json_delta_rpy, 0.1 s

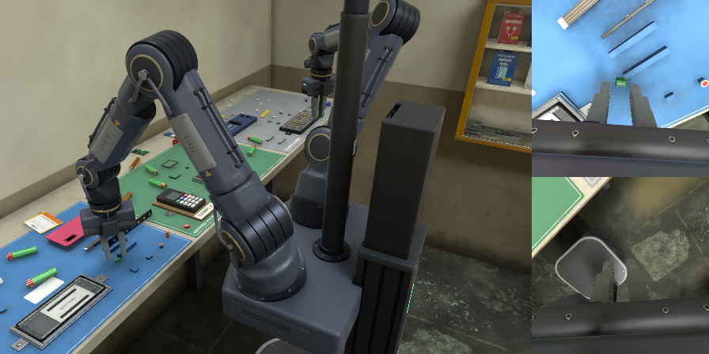R 201 -469 1024, 0 0 -100, -57 -82 0, 15. L 415 244 882, 0 0 -100, -63 -78 0, 23. Base. Camera -263 790 1535, 40 -77 -49, -89 -46 1

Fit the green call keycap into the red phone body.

{"left": {"position": {"x": -0.1, "y": -0.1, "z": -2.8}}}
